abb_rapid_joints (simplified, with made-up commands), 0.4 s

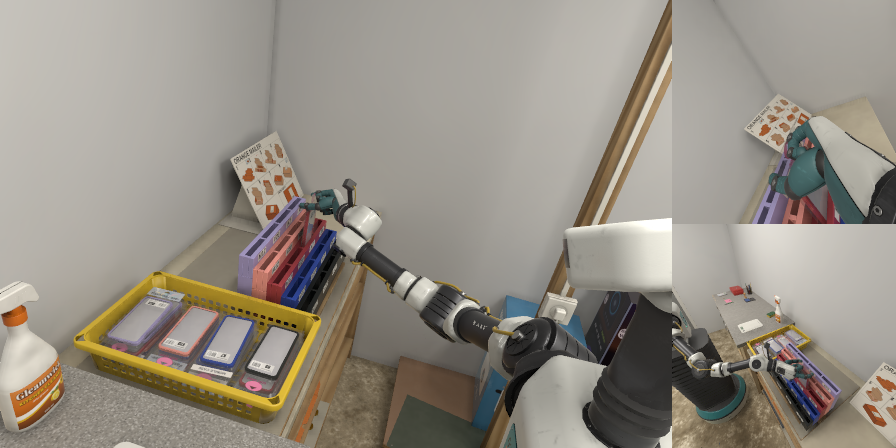R joints 32 55 60 6 -25 113, 570 -754 1115, 95 -5 -30, -2 -99 13, 40, tips 15 19 124, 21 42 64, 3 107 126, -10 38 59, -21 38 54. Torso joints 336. Base. Camera 244 379 1650, 18 -87 -45, -95 -27 13
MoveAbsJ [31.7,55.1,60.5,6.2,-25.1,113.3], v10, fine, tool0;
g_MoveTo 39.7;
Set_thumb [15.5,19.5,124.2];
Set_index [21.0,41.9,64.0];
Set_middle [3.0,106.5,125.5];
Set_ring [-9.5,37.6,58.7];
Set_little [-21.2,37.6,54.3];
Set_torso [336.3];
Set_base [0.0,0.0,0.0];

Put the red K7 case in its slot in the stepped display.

MoveAbsJ [31.7,54.9,60.1,5.8,-24.7,113.5], v10, fine, tool0;
g_MoveTo 52.8;
Set_thumb [15.7,5.0,123.7];
Set_index [21.0,42.0,64.0];
Set_middle [3.1,113.5,124.0];
Set_ring [-10.2,37.8,59.1];
Set_little [-20.6,37.4,54.4];
